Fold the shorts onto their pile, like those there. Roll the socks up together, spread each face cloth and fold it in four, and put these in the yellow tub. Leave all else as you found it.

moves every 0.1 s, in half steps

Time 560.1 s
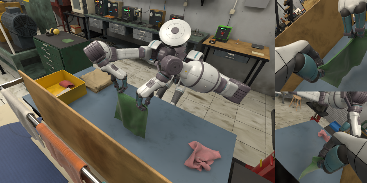C537 R480627421501600501595499468000t523552652i530570655m506569654e449619525 L515627390499600500584500554000t521450652i530431654m507433653e643615414

R450510471e518486479 L459510473e462494496
R453514471 L463514475e467494499
R455518472 L467520476
R459526473 L467526479
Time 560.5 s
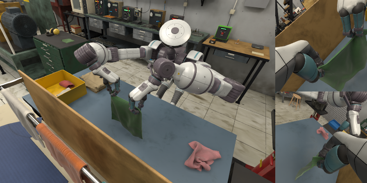C537 R469630415501600501595499468000t523552652i530570655m506568653e453617520 L505629385500600500583500555000t521450652i530431654m507433653e634614413

R460534478 L472536480
R472538483 L479542487
R483540492 L490544493499500501500
R497544506 L504546507
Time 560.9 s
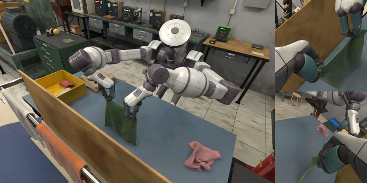C537 R463637412501600501595499468000t523552652i530570655m506568653e455620518 L500637382500600500583500555000t521450652i530431654m507433653e631617413

R507548518 L517550517497500503500
R516554527e461540546 L527556529496500504500e550526501
R520558531 L530558535497502506500e554526500
R523556534 L533560538497502506500e555528501
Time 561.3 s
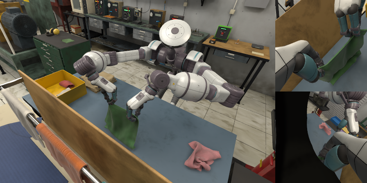C537 R465646415500600500595500468000t523552652i530570655m506568653e448627525 L503645387497600498583504556000t521450652i530431654m507433653e639622412

R523554534 L534556536e551526502
R524556535 L534556536497502503500
R526556537 L534556536
R529556539 L534558539500502503500
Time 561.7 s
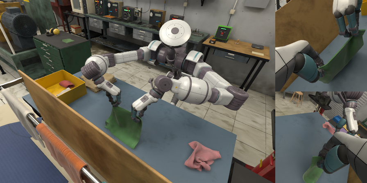C537 R471658423500600500595500468000t523552652i530570655m506568653e442636533 L509657395494600495583508555000t521450652i530431654m507433653e648628413

R530554541 L534556539500502503500
R530554544 L537556539
R531552542e478530545 L536554541500504500500e543518511
R529552542 L536554541499504501500
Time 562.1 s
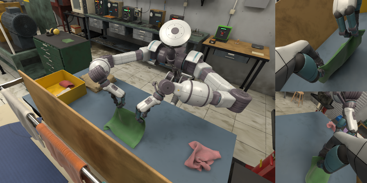C537 R477668431500600500595500468000t523552652i530570655m506568653e438643542 L515668403492600495584510554000t521450652i530431654m507433653e656633414

R530548541 L534550539499504501500
R529548539 L533550538
R527546538 L533548535500504500500
R526544537 L531548537
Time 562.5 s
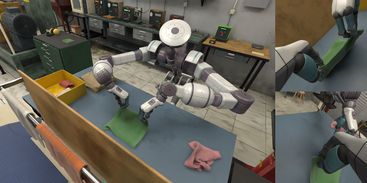C537 R482676438500600500595500468000t523552652i530570655m506568653e435649550 L520675410490599494585512552000t521450652i530431654m507433653e663637416

R526544537e489520534 L533546535499504501500
R527542535e489516534 L533544535e535512512
R526542537 L533544535500504503500
R524538535 L530540532
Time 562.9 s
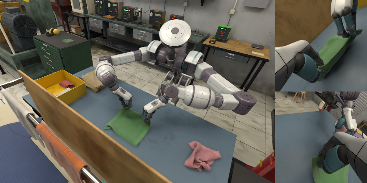C537 R488685446500600500595500468000t523552652i530570655m506568653e433653556 L526685418488599493586514550000t521450652i530431654m507433653e670640418

R523538534 L530540532
R521536532 L529536531500502500500
R523532531 L527532529
R521526530 L529528528
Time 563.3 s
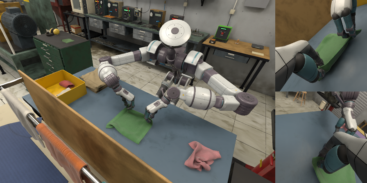C537 R493692453500600500595500468000t523552652i530570655m506568653e432657562 L531692425487599493586515549000t521450652i530431654m507433653e675643420

R521524530 L527526527
R519522527e495504523 L526524525
R517520525 L523522525
R514516523 L520518520e516498507
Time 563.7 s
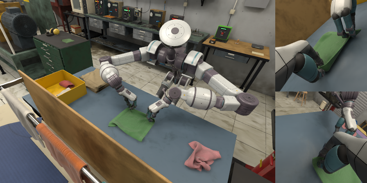C537 R497696458500600500595500468000t523552652i530570655m506568653e431658566 L535696430487599493586515549000t521450652i530431654m507433653e679645421

R514514520 L519514515
R509510514 L514510511
R506506508 L510508507
R501504504
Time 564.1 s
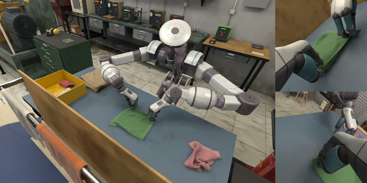C537 R499698461500600500595500468000t523552652i530570655m506568653e431659568 L537697433487599493586515549000t521450652i530431654m507433653e680645422

L506504500
hold
hold
hold
R496494496 L501496493
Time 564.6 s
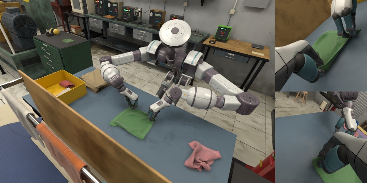C537 R499698461501600500595499468000t523552652i530570655m506568653e431659569 L537697433487599493586515549000t521450652i530431654m507433653e680645422

R491486489 L496488487
R486476480 L490478479500502497500
R480468475 L486470475501502496500
R477460469 L481462468
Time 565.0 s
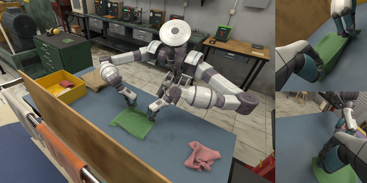C537 R496693457501600500595499468000t523552652i530570655m506568653e431658566 L535692429488599494586513549000t521450652i530431654m507433653e678643421

R474456466 L478458465501500496500
R474454463e504472470 L477454461501500496500
R473450462 L476452459501500496500
R471446461 L474446458501500496500e473472487
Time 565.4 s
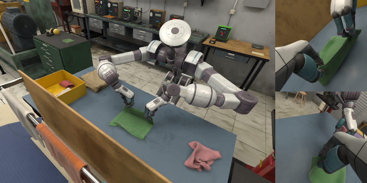C537 R491683450501600500595499468000t523552652i530570655m506568653e432653560 L529683422490599495586511549000t521450652i530431654m507433653e672640419

R469442458 L473442456e469466489
R466438455 L470438454501500496500
R466432452 L468434449501498496500
R464432451 L467434448501498496500
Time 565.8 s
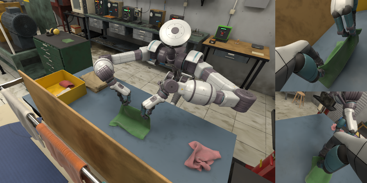C537 R484670441501600500595499468000t523552652i530570655m506568653e434647552 L523670413493600496586508550000t521450652i530431654m507433653e665634416

R463430449e517454452 L466430447503498497500
R463430449e518450453 L467430448501498496500
R464430451 L468432449501498496500e455462492
R464434454 L467436451
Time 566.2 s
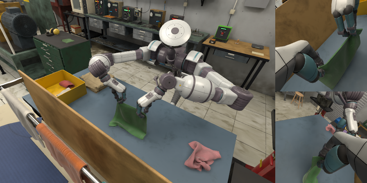C537 R477657431501600500595499468000t523552652i530570655m506568653e438638542 L515656403495600498586505551000t521450652i530431654m507433653e655628414

R466436455 L470438451500498497500
R470446456 L473446454500498497500
R471448458 L473450456500498497500
R473452462 L474454458500498497500
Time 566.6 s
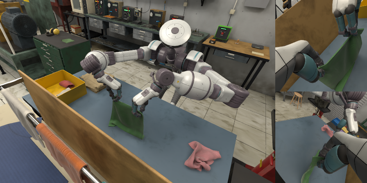C537 R471647424501600501595499468000t523552652i530570655m506568653e443630532 L510646396497600498585504552000t521450652i530431654m507433653e645623413

R473454465 L476456459500498497500
R474458466 L477458461500498497500e463472500
R474458466 L478460462501498499500
R476462468 L478462462501498499500
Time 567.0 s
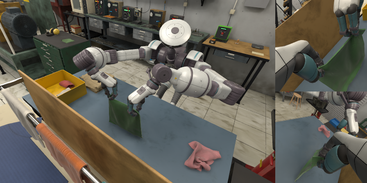C537 R466637416501600501595499468000t523552652i530570655m506568653e450623524 L504636388498600500584502554000t521450652i530431654m507433653e637617413

R477464469 L480468463
R480472472 L483472469500498497500
R483476478 L486476475
R489484486 L491482480
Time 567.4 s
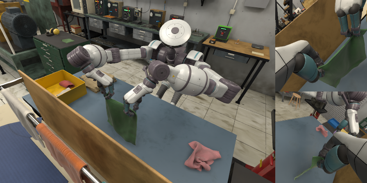C537 R462631411501600501595499468000t523552652i530570655m506568653e457617516 L500631382499600500584500555000t521450652i530431654m507433653e630614413

R493488490 L497490486
R496494493
L503500494
hold
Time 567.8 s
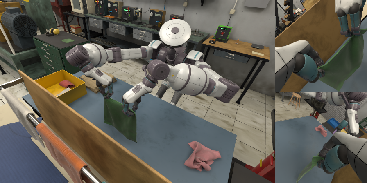C537 R461630410501600500595500468000t523552652i530570655m506568653e459615514 L499630381499600500583501555000t521450652i530431654m507433653e628614413

hold
hold
hold
hold
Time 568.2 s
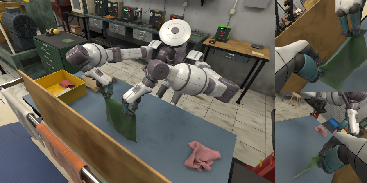C537 R461630410500600500595500468000t523552652i530570655m506568653e459615514 L499630381499600500583501555000t521450652i530431654m507433653e628614413

hold
hold
hold
hold
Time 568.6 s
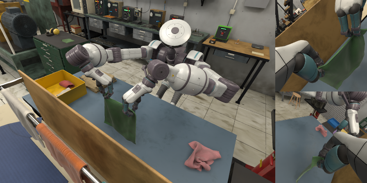C537 R461630410500600500595500468000t523552652i530570655m506568653e459615514 L499630381499600500583501555000t521450652i530431654m507433653e628614413

hold
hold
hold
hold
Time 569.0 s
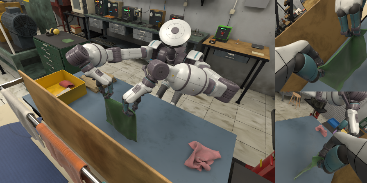C537 R461630410500600500595500468000t523552652i530570655m506568653e459615514 L499630381499600500583501555000t521450652i530431654m507433653e628614413

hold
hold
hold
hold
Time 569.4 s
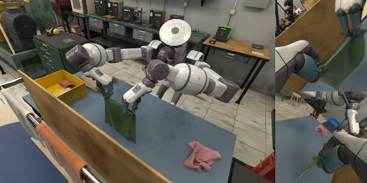C537 R461630410500600500595500468000t523552652i530570655m506568653e459615514 L499630381499600500583501555000t521450652i530431654m507433653e628614413

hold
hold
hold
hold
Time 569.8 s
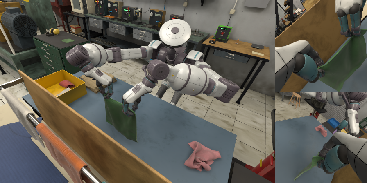C537 R461630410500600500595500468000t523552652i530570655m506568653e459615514 L499630381499600500583501555000t521450652i530431654m507433653e628614413

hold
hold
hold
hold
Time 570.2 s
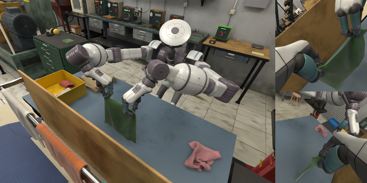C537 R461630410500600500595500468000t523552652i530570655m506568653e459615514 L499630381499600500583501555000t521450652i530431654m507433653e628614413

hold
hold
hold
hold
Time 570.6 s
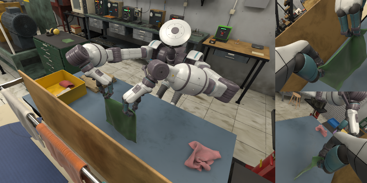C537 R461630410500600500595500468000t523552652i530570655m506568653e459615514 L499630381499600500583501555000t521450652i530431654m507433653e628614413

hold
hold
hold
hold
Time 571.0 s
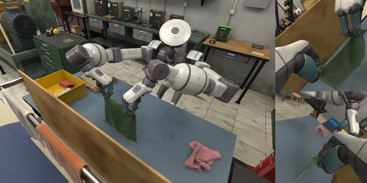C537 R461630410500600500595500468000t523552652i530570655m506568653e459615514 L499630381499600500583501555000t521450652i530431654m507433653e628614413

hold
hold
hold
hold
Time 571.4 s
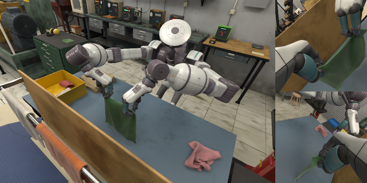C537 R461630410500600500595500468000t523552652i530570655m506568653e459615514 L499630381499600500583501555000t521450652i530431654m507433653e628614413

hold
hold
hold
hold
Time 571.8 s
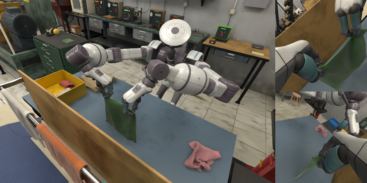C537 R461630410500600500595500468000t523552652i530570655m506568653e459615514 L499630381499600500583501555000t521450652i530431654m507433653e628614413

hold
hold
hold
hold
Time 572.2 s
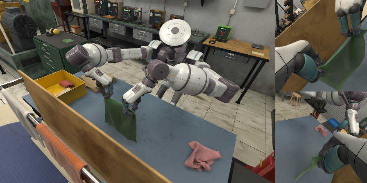C537 R461630410500600500595500468000t523552652i530570655m506568653e459615514 L499630381499600500583501555000t521450652i530431654m507433653e628614413

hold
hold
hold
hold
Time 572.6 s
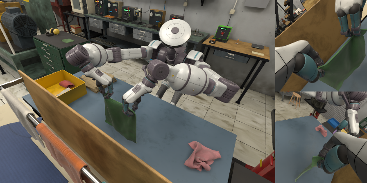C537 R461630410500600500595500468000t523552652i530570655m506568653e459615514 L499630381499600500583501555000t521450652i530431654m507433653e628614413

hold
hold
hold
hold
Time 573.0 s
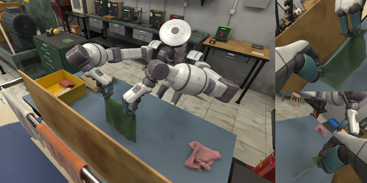C537 R461630410500600500595500468000t523552652i530570655m506568653e459615514 L499630381499600500583501555000t521450652i530431654m507433653e628614413

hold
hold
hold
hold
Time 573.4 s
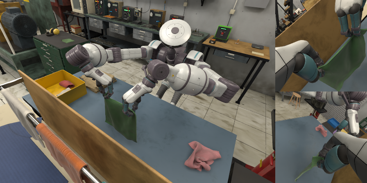C537 R461630410500600500595500468000t523552652i530570655m506568653e459615514 L499630381499600500583501555000t521450652i530431654m507433653e628614413

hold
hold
R500512503 L507514501
R503524506e482514519 L510526504499502501500
R509532514 L516532513499504501500e531514497
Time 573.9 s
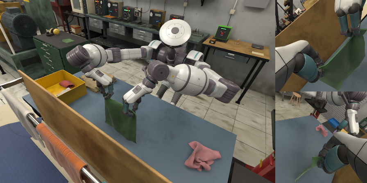C537 R462632411500600500595500468000t523552652i530570655m506568653e457616516 L499632382499600499584501555000t521450652i530431654m507433653e629615413

R517530525 L526530522499504501500
R537520551 L543520551497504503500
R556524580 L564528577
R566530593 L573532588499504501500e589516506
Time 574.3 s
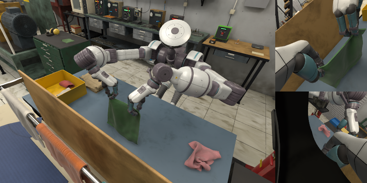C537 R467637417500600500595501468000t523552652i530570655m506568653e447623527 L505636389497600498585504553000t521450652i530431654m507433653e640618413

R567540591 L571540590501504501500e586518509
R563556584 L569556584501504501500e579524511
R557570579 L564572577501504501500e575530512
R553584572 L559586569
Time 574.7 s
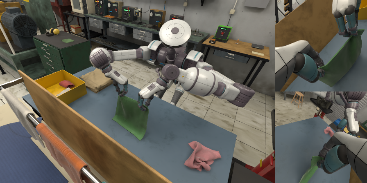C537 R481647437499600500595501468000t523552652i530570655m506568653e437633544 L519647409495600496586507551000t521450652i530431654m507433653e656623415

R544586563 L551586562500504500500
R529558539e485532538 L534560539
hold
R501502501
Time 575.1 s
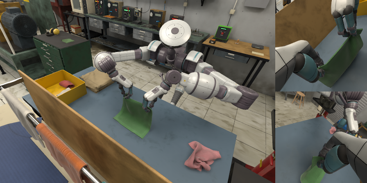C537 R487658446500600500595500468000t523552652i530570655m506568653e433640552 L526658417494600496586508550000t521450652i530431654m507433653e664628416

hold
hold
L504502499
hold
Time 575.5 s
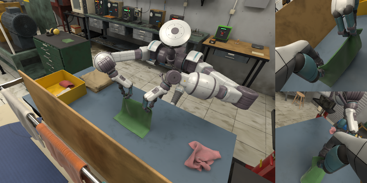C537 R487659446500600500595500468000t523552652i530570655m506568653e433640552 L526658417494600496586507550000t521450652i530431654m507433653e664628416

hold
R500502500
hold
hold
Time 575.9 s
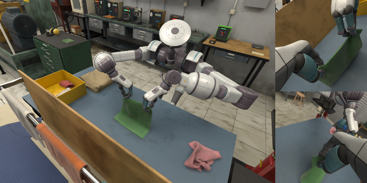C537 R487659446500600500595500468000t523552652i530570655m506568653e433640552 L526658417494600496586507550000t521450652i530431654m507433653e664628416

hold
hold
hold
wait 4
R504510507 L510512504501502499500
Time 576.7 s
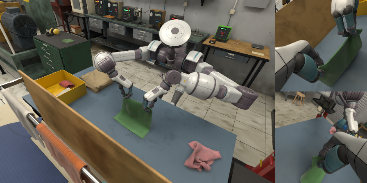C537 R487659446500600500595500468000t523552652i530570655m506568653e433640552 L526658417494600496586507550000t521450652i530431654m507433653e664628416

R510522515 L514522511501504499500
R516536524 L521536521501506499500
R520544528 L524544529500506500500
R523552531 L529554534501506499500
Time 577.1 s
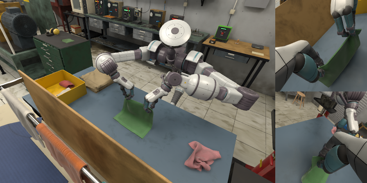C537 R490663449500600500595500468000t523552652i530570655m506568653e432644556 L528663420494600497588506548000t521450652i530431654m507433653e668631417

R526556534e492524534 L530558535501508499500e533516510
R526558534 L530560535501508499500
R524560535 L531560534499506499500
R524564535 L530562532500506500500
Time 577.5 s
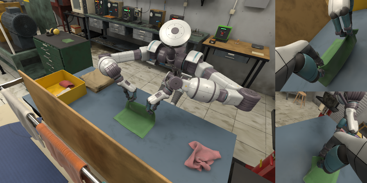C537 R495675456500600500595500468000t523552652i530570655m506568653e431649562 L534675428494600497590506544000t521450652i530431654m507433653e674634419

R526562534 L530566532501506499500
R524560532e495524531 L529564531501506499500
R523556531e496520530 L527558529
R519550530e496518527 L526550528501504499500
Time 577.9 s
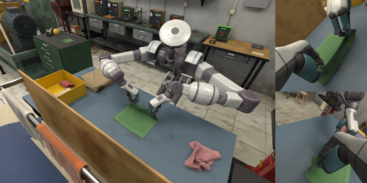C537 R500687463500600500595500468000t523552652i530570655m506568653e430654568 L538687434494600497591506541000t521450652i530431654m507433653e678640421

R519546527 L524544527501504499500e520510511
R517540525 L523542522501504499500e518506510
R516534521 L520536520e518508510
R511530520 L520530517
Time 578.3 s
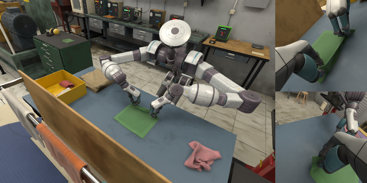C537 R503694467500600500595500468000t523552652i530570655m506568653e430658572 L542694439494600498592506539000t521450652i530431654m507433653e682642423

R509522514 L516522513500502500500
R506516511 L513518510
R504510507 L509512506
R501506504 L507508501500502497500
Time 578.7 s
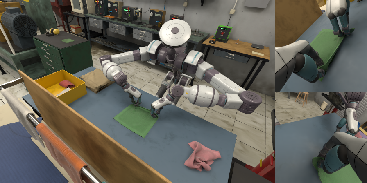C537 R505698470501600500595499468000t523552652i530570655m506568653e430659574 L544697442494600498592507539000t521450652i530431654m507433653e684643424

hold
L504504499
hold
hold
R501504501 L507504501
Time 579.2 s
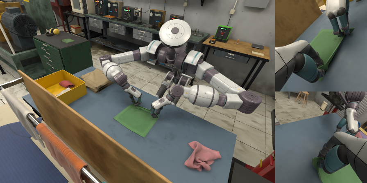C537 R505698470501600500595499468000t523552652i530570655m506568653e430659574 L544698442494600498592506538000t521450652i530431654m507433653e683643424

R503504506 L509504503501500496500
R507504510 L510504507503500494500
R507502513 L511504508503500494500
R507504513 L511506508503502494500
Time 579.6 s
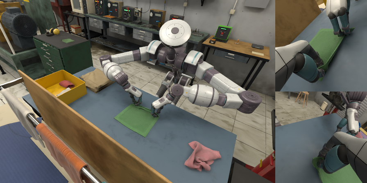C537 R507698471501600500595499468000t523552652i530570655m506568653e429659575 L545698443497600499592504539000t521450652i530431654m507433653e683643423

R506504511t502523490 L513506507501502493500
R503504508t501516494i499484494m500495499 L513504507501500493500t503482493i499514494m500504498
R499502507t499503499i500494498m500500501 L513504507503500494500t501495498i500505498m499499500
R497502506t499493501i500501499m500504501 L511504506t501505501i500498500m499495501
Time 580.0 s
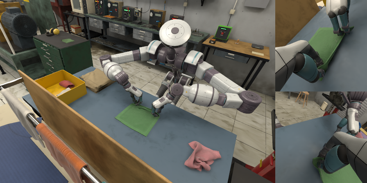C537 R507698473501600500595499468000t522551652i530571655m506569654e429659576 L547698445500600500592500539000t521450652i530430654m506432653e683642423

R499502507t499494501i500500499m500502500 L513504504501502496500t501506502m500496502
R499502507t499490502i500504500m500504500 L513502507501502496500t500509502i500496500m500493502
R499500507t500495501i500503500m500503500 L511502506501500496500t500505501i500498500m500497501
R497500506t500495500i500506500m500506500 L510502504501500496500t500505500i500495500m500495500
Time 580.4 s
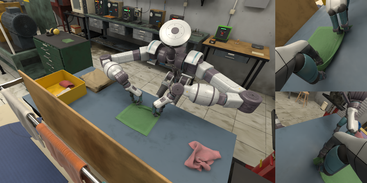C537 R507698475500600500595500468012t521542654i530574654m506574654e429659578 L549698446502600501592498538013t521459654i530425655m506425655e684642424

R499500504t500499500i500501500m501503500 L509502503t500500499i499498500m500499500
R497500503t500497500i500504500m501505500 L509500503t500503500i499496500m500496500
R496500504i500502500 L509500503500500497500t500501500m500498500
R496500504t500495500i500506500m500506500 L507500501t500505500i500495500m500494500
